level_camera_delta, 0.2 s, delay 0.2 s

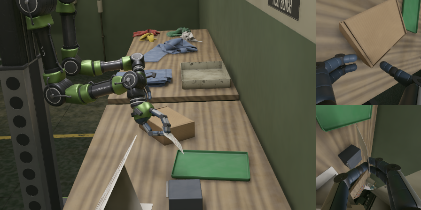R -3 615 1367, 69 45 -57, 60 -79 10, 0, tips 0 -7 144, 12 6 146, -12 6 145. L -87 688 1917, 25 85 -47, -18 -44 -88, 46, tips 0 32 130, 12 -31 130, -12 -31 131. Base. Camera 819, -2 35 94, 100 5 0

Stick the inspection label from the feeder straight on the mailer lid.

R505503633498485500500t500511495i500488494m500488494 L526495506499501506499t500500500i500500500m500501501 B500500500
